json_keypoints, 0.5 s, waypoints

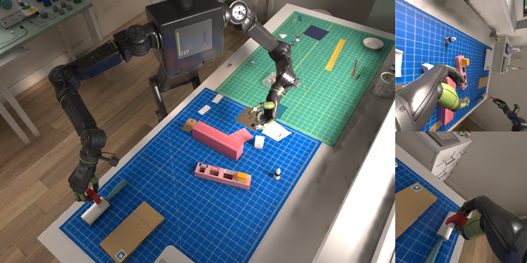R 464 -586 145, 0 0 -100, 51 -86 0, 16, tips 15 31 124, 24 62 125, 6 62 125, -10 41 56, -22 41 52. L 460 77 193, 0 -100 1, -65 0 76, 36, tips 15 -21 124, 24 -72 125, 6 -72 125, -10 -40 66, -22 -39 60. Base. Camera 1107 -429 1102, -59 24 -77, 43 90 -5
{"right": {"points": [464.4, -585.7, 265.2, 454.7, -570.7, 145.2, 473.0, -601.6, 145.3], "thumb": [14.9, 31.2, 124.0], "index": [24.1, 62.0, 125.3], "middle": [6.1, 62.2, 125.4], "ring": [-10.2, 41.3, 56.5], "little": [-21.6, 40.7, 51.8]}, "left": {"points": [460.0, 196.9, 192.6, 442.0, 76.9, 214.8, 478.7, 76.8, 171.9], "thumb": [15.1, -20.9, 124.2], "index": [23.8, -72.4, 125.3], "middle": [6.4, -72.3, 124.9], "ring": [-9.7, -40.3, 66.0], "little": [-21.6, -39.0, 59.7]}, "base": [0.0, 0.0, 0.000]}

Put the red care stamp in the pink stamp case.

{"right": {"points": [477.3, -464.0, 265.4, 470.7, -454.3, 145.5, 482.9, -471.7, 145.3], "thumb": [16.7, 47.7, 118.6], "index": [22.8, 53.6, 122.5], "middle": [5.6, 53.7, 122.1], "ring": [-10.1, 43.3, 55.6], "little": [-21.5, 41.6, 50.9]}, "left": {"points": [460.6, 203.0, 192.7, 442.5, 83.1, 214.9, 479.3, 82.9, 171.9], "thumb": [15.1, -20.6, 124.2], "index": [23.8, -72.6, 125.5], "middle": [6.3, -72.2, 124.9], "ring": [-9.7, -40.0, 65.9], "little": [-21.5, -39.0, 59.7]}, "base": [-0.1, -0.1, 0.000]}
